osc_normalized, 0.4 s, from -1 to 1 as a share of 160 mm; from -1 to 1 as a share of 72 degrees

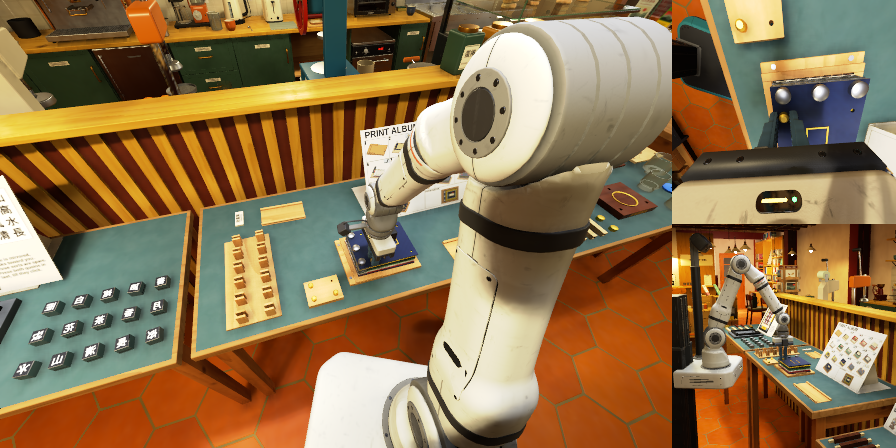R 414 123 63, 0 -1 -100, 91 42 0, 16. Base. Head 9 49. Camera 1 162 667, 65 10 -75, 16 -99 0

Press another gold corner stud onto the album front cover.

[-0.003, 0.000, 0.006, 0.000, 0.000, 0.000, 0.52, 0.000, 0.000, 0.000, 0.000, 0.000]
